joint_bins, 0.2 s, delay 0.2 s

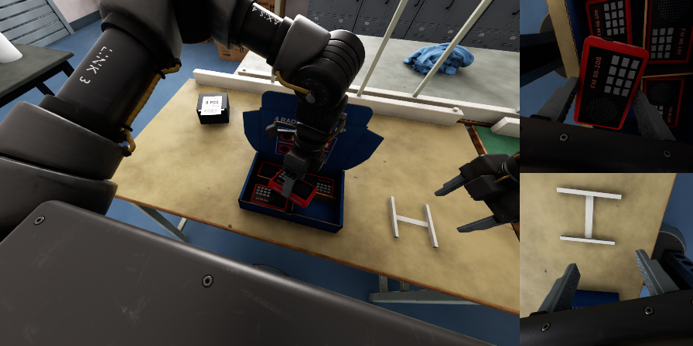R joints 130 52 -120 135 -74 18 60, 390 -331 171, 0 1 -100, -94 -34 -1, 72. L joints 111 -1 -107 107 -67 28 88, 386 7 122, -21 5 -98, 92 -34 -22, 70. Torso joints 643. Base. Head 17 56. Camera 118 20 547, 54 16 -83, 29 -96 0

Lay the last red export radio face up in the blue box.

128 127 128 128 128 128 129 166 124 123 131 120 128 127 143 147 128 128 128 128 128 128
